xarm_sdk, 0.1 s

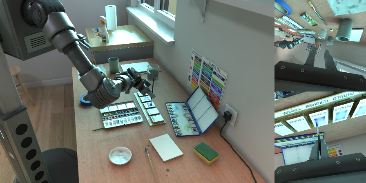R 467 -516 96, 54 -41 -74, 63 77 3, 6. L 581 104 223, 12 -87 -47, 98 18 -9, 26. Base. Camera -455 -1044 786, 70 48 -53, 57 -82 0
right.set_servo_cartesian([467.4, -516.4, 96.1, 177.7, 42.2, 139.3])
right.set_gripper_position(50)
left.set_servo_cartesian([580.8, 103.7, 222.9, -169.0, 61.4, 110.2])
left.set_gripper_position(203)
base.move(0.0, 0.0, 0.0)

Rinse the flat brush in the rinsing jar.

right.set_servo_cartesian([481.8, -502.6, 93.9, 178.3, 42.1, 139.6])
right.set_gripper_position(0)
left.set_servo_cartesian([581.9, 103.8, 222.1, -168.8, 61.3, 110.4])
